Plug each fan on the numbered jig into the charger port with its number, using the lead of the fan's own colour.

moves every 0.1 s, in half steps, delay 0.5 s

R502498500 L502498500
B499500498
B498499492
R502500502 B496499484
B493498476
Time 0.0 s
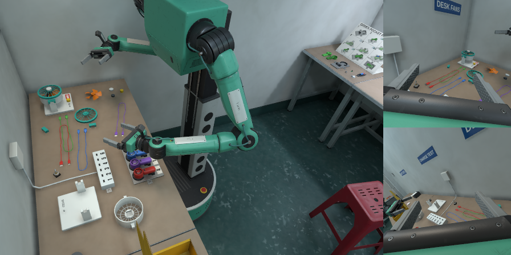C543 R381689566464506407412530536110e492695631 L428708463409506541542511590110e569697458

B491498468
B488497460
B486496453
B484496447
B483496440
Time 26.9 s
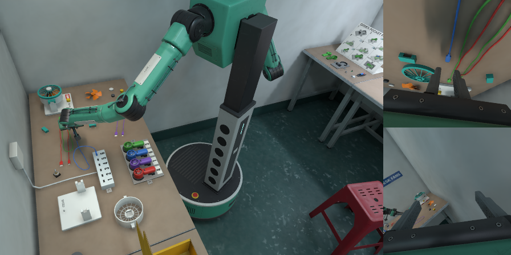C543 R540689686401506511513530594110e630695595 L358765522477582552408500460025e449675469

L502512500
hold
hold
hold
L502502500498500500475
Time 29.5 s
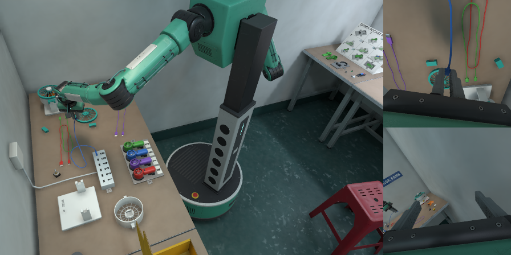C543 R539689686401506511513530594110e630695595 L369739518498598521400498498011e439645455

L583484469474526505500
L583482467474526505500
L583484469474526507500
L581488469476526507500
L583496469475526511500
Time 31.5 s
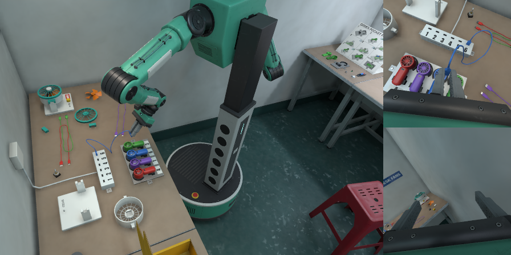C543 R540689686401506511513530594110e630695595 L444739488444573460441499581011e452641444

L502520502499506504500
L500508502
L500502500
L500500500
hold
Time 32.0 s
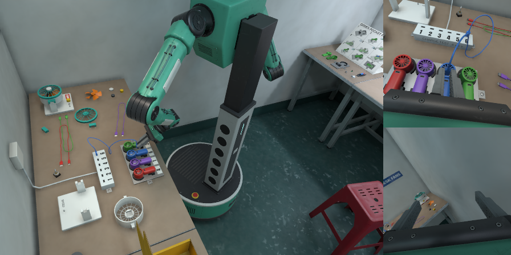C543 R540689686401506511513530594110e630695595 L449755486426558465457500590011e466658444

hold
hold
hold
L500500502
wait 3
L500504502498500500500
L499510506
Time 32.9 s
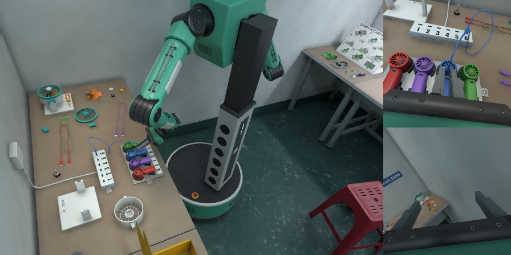C543 R540689686401506511513530594110e630695595 L449757487425557466459499591011e467659445

L498514508498498500500
L501512506
L501510504
L502510502
L500510500500500502500
L500510500
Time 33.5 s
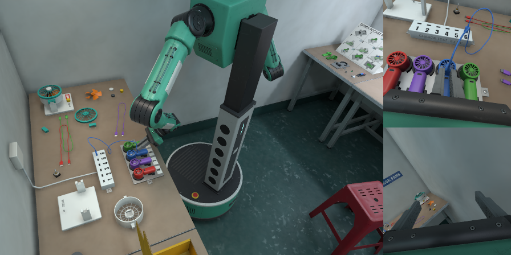C543 R540689686401506511513530594110e630695595 L448760488426557465458501591011e468661446

L500512500500500500500
L500516500501500496500
L500522500
L500526500503500495500
hold
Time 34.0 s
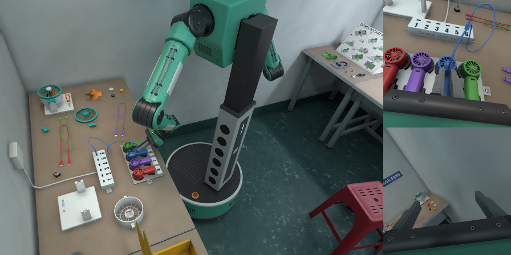C543 R540689686401506511513530594110e630695595 L448762488425556465458500591011e469664447

hold
L500508500
L500500500501500496500
L500494502
L500490502
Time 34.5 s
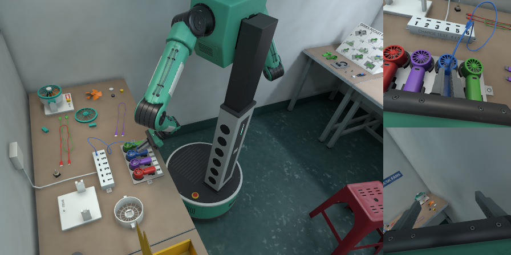C543 R540689686401506511513530594110e630695595 L449764488425555464457500590011e470665447

L500490500
hold
hold
hold
L502506500
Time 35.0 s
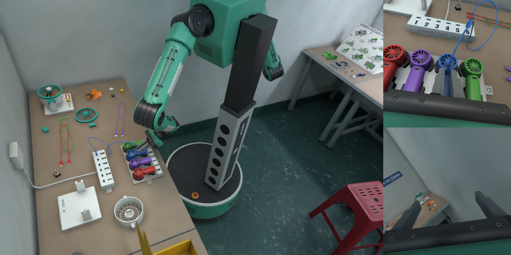C543 R540689686401506511513530594110e630695595 L448763488426557465457501590011e469664447

L502510500500500500511
L502508502
hold
hold
L502498500
L508490502502498498500
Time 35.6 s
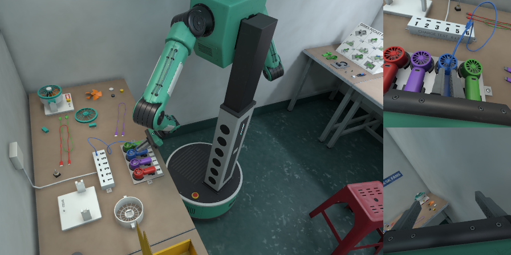C543 R540689686401506511513530594110e630695595 L448764488426557465457501590022e470665447

L517478508503494495500
L524462513507488489500
L520450521510482484500
L497442522512478482500
L472442525513474480500
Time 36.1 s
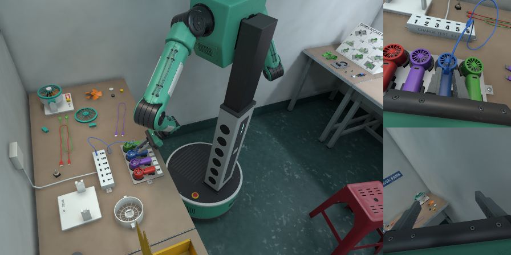C543 R540689686401506511513530594110e630695595 L449763488427558464457500590022e470665447

L453444528515474479500
L440450532517474479500
L431462534520474482500
L427474535522472484503
L424484538522472484500
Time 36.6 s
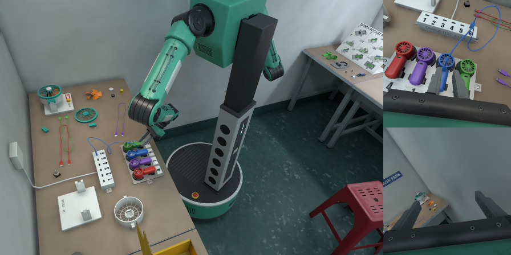C543 R540689686401506511513530594110e630695595 L449750494444572459441500581022e463656444

L419488541522474484500
L419492541524474485500
L419490541524474485500
L419490541524474485500
L419490543523472487500
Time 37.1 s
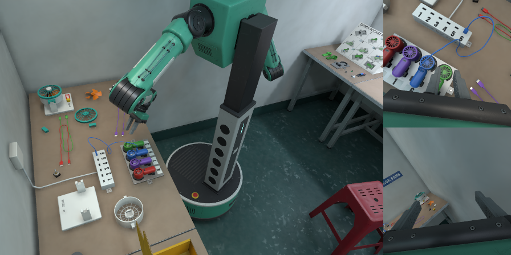C543 R540689686401506511513530594110e630695595 L432742502464585462425498566025e449643446

L421490542525472487500
L421490542525474487500
L417494543525474489500
L416500545526474492500
L414504546528474496500
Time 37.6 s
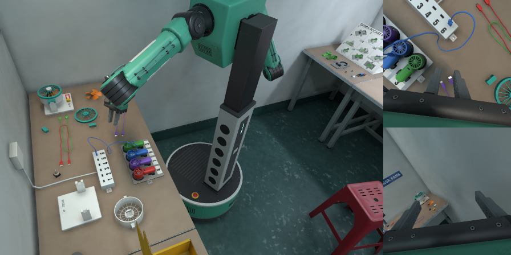C543 R540689686401506511513530594110e630695595 L411740513485596475411498546025e443641450

L416504545527474500500
L416506545527474500500
L412506544529474500500
L412506544529472500500
L414506545527472500500
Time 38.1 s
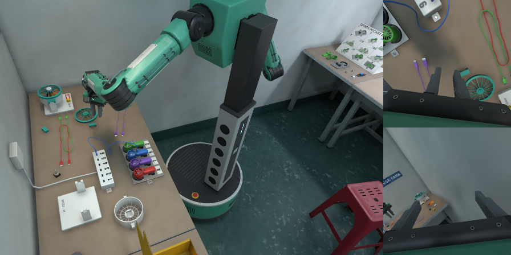C543 R540689686401506511513530594110e630695595 L388740525498600496403499523025e442653456

L412508546527474500500
L414510545528474502500
L421522540528472504500
L427534535525472506500
L436550531525474506500
